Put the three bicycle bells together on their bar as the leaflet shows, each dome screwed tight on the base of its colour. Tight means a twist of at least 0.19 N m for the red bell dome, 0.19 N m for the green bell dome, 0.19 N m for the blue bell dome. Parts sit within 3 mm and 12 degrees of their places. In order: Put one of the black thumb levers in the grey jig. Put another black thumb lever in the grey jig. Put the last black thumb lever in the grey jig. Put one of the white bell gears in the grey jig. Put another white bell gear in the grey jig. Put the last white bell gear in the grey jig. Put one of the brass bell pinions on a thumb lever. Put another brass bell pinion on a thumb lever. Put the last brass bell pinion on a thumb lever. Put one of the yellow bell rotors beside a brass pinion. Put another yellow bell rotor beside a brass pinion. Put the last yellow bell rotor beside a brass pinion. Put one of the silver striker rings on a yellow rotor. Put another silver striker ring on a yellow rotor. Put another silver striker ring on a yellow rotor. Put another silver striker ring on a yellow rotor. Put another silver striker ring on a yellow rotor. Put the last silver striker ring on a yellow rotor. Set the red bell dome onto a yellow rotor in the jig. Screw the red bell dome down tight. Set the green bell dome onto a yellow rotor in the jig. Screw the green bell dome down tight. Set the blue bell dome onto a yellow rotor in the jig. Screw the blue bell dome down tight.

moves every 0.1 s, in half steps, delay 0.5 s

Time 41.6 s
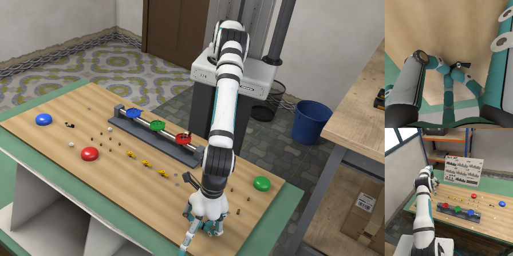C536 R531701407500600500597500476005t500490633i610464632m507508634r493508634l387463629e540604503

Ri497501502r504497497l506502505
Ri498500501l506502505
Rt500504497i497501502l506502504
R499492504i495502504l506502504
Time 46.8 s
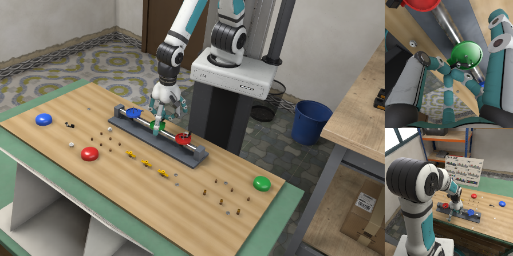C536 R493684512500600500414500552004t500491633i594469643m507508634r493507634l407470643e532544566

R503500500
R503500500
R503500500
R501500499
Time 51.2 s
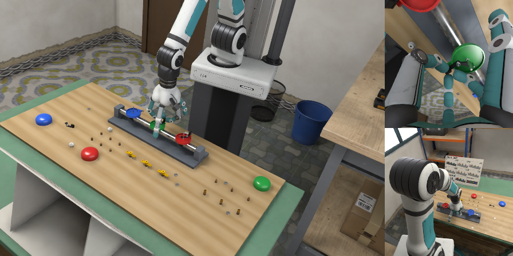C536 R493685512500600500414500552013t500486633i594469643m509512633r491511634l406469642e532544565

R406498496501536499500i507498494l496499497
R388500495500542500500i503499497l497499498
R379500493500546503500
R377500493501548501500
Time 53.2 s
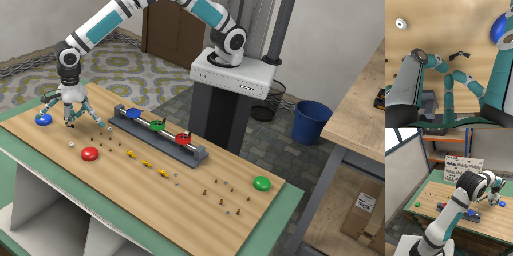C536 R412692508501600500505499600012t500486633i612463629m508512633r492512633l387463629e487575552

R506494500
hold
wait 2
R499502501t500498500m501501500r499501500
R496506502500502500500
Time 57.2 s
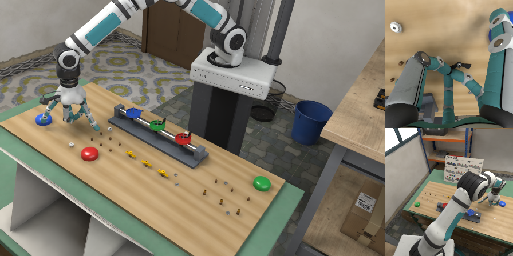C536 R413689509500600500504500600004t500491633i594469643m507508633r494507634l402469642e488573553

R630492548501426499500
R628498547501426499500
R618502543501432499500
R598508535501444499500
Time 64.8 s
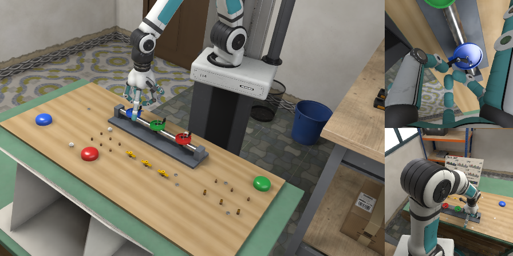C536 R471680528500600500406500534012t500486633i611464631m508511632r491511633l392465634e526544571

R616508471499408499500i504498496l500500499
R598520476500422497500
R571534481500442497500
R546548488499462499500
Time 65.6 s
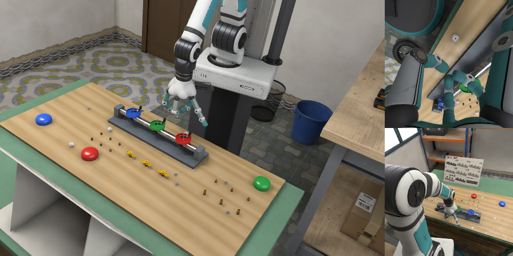C536 R510683518499600501425500434012t500486633i612463630m508511632r491511633l388464629e540541573

hold
Ri503499497l499499499
hold
R500500500t500497500m502503500r498503500
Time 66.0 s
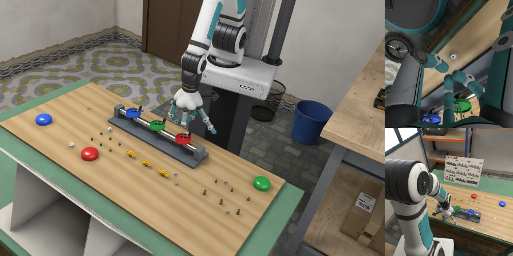C536 R513691517500600500432500427012t500486633i611464631m508511632r491511633l387464629e537543566

R501504499i502499498
R504510496
R508516494
R510522492
R507528495
R503528497
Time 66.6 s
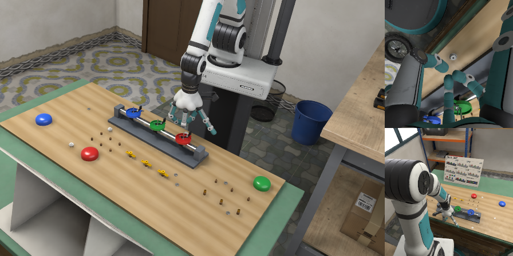C536 R513692517500600500432500427015t500484633i612464630m509512632r491512633l387463629e537543566

R500524500
R499518501
R500512503
R500506503
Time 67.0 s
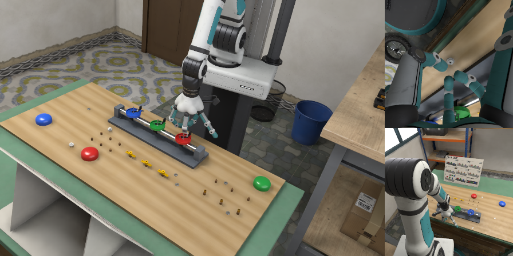C536 R515696515500600500431500427019t500483633i613463629m510514632r490514633l387463629e535545560

hold
hold
hold
Rt500504500m498498500r502497500
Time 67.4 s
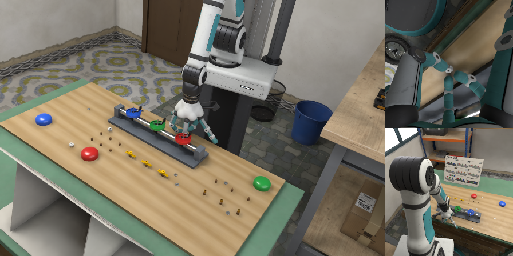C536 R515701515500600500431500427019t500483633i613463629m510514632r489514633l387463629e533547556

Rt500505500m497496500r503496500
Rr503496500
Rt500502499i499500501m499498499r501498499l501500501
Rt500503497i496501504m498498498r502498497l504501503
Ri493502506l507502506
Rt500504498i493503506m498497498r502498498l506502505
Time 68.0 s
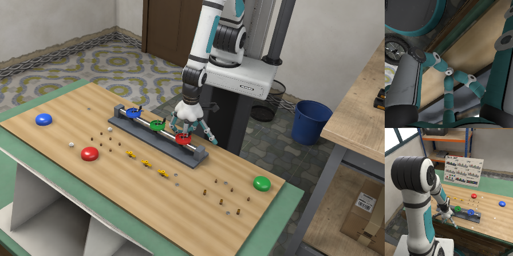C536 R515701515500600500431500427016t500485633i613463629m509513632r490513633l387463629e533547555

Rt500503498i494502505l506502505
Ri494502505l506502505
Ri494502505l506502505
Ri496501503l505502504
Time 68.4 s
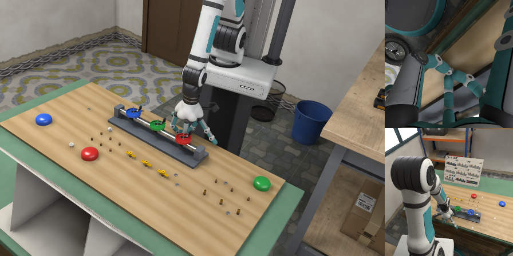C536 R515701515500600500431500427011t500487632i611464631m508511632r492511632l390464631e533547555

R500494500i499500500l502501501
R499484501l499500499
R499464501500502500500l499500499
R500440500500506500500i503499498l502501501
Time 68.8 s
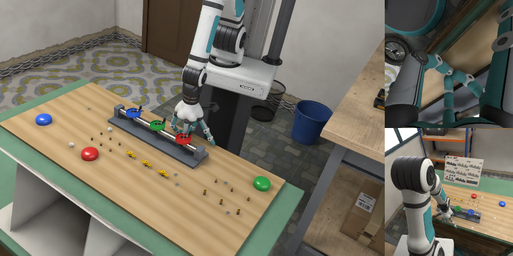C536 R515701515500600500431500427011t500487632i604466637m508511632r492511632l397466637e533547555

R498422496500516500500
R495416490500530500500l504501502
R493426480501548499500l504501502
R492444473501566499500
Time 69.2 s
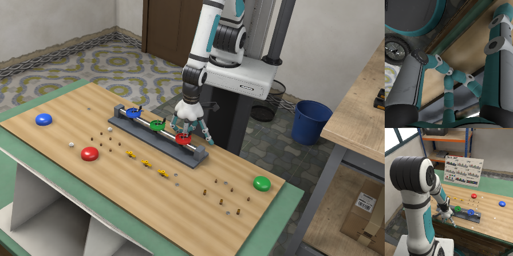C536 R515699515500600500431500427011t500487632i598468641m508511632r492511632l399467639e535545559

R491466468500578500500r502498499l503501502
R490486464500586500500
R490496464500590500500
R490500464500590500500
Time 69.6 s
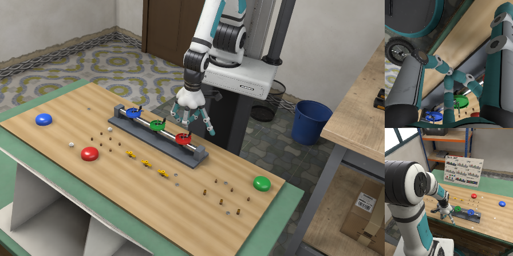C536 R515683513500600500420499440011t500487632i601467639m508511632r492511632l403468641e541541573

R490500466500590500500
R488500465499590499500
R490498464499590499500
R491498465499588501500
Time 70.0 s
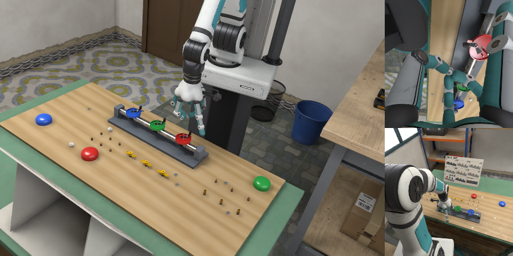C536 R513677506500600500400500495011t500487632i602467639m508511633r492511633l406469643e540541570

R492498471499580501500
R492498476500566500500
R494498483500550500500
R497500489500532500500
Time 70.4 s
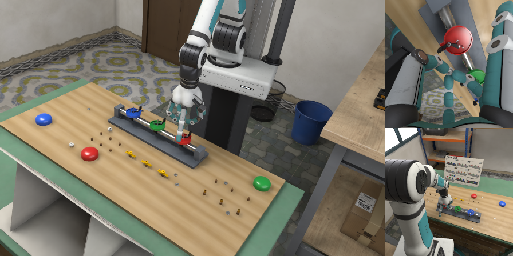C536 R511677498500600500418500558011t500487632i602467639m508511633r492511633l407469643e538543564

R497498494497516500500
R499498499497506500500
R500498503500502500500
hold
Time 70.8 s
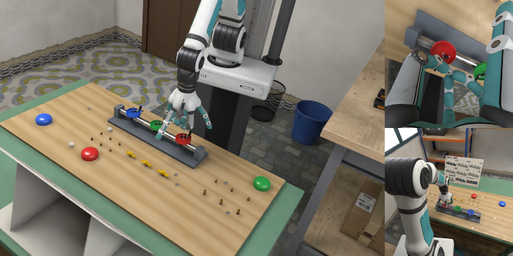C536 R509677491500600500460500592011t500487632i602467639m508511633r492511633l407469643e537545560

hold
R499502501
R499506501t500503498m497496496
R500512503
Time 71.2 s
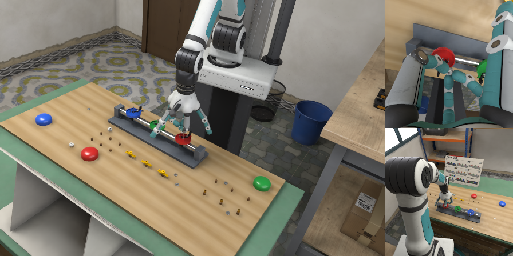C536 R509677490500600499471500596011t500487632i602467639m508511633r492511633l407469643e536545559

R500516503
R500520503
R500520503
R500516503
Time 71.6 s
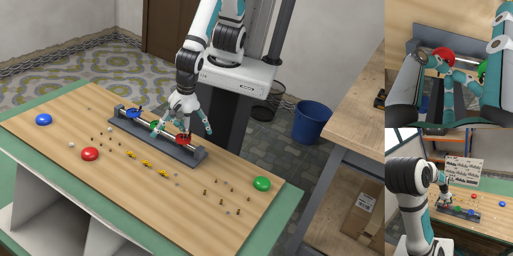C536 R509678490500600500471500596011t500487632i602467639m508511633r492511633l407469643e536545559

R500510503
R500506503
R499504501
R499502501
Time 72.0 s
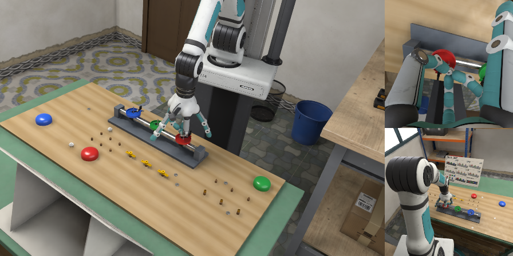C536 R509682490500600500471500596011t500487632i602467639m508511632r492511633l407469643e535546556

R499502501
hold
hold
hold
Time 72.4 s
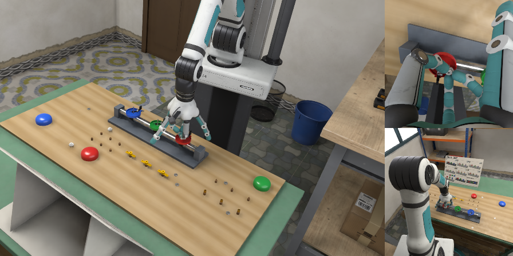C536 R509684490500600500471500596011t500487632i602467639m508511632r492511633l407469643e535547555

R500502503
R500506503
R499508501
R499506501
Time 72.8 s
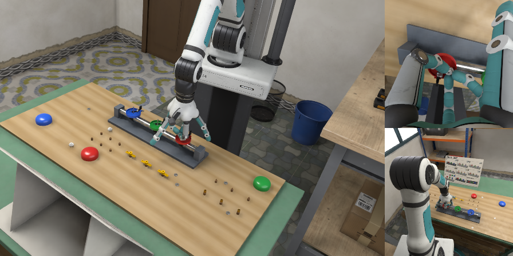C536 R509685490500600500471500596011t500487632i602467639m508511632r492511633l407469643e534547554

R499504501
hold
hold
hold
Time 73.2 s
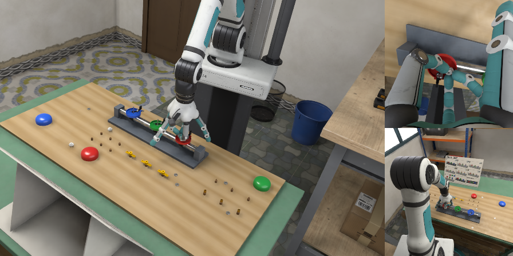C536 R509686490500600500471500596011t500487632i602467639m508511632r492511633l407469643e534548553

Rt500501499m499498498r501499499
Rt500501500m500499500r500499500
Rt500499500m500501500r500501500
Rm501501500r499501500
